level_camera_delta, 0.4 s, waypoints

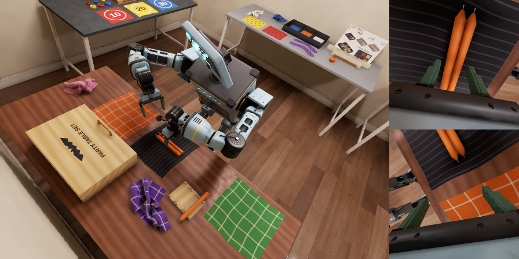R -68 905 846, 29 93 -24, -84 12 -54, 110. L 43 951 685, -1 100 0, 63 0 77, 54. Base. Camera 1005, 15 76 63, 98 -19 0

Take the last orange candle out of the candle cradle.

R500500500 L546482392501446499500
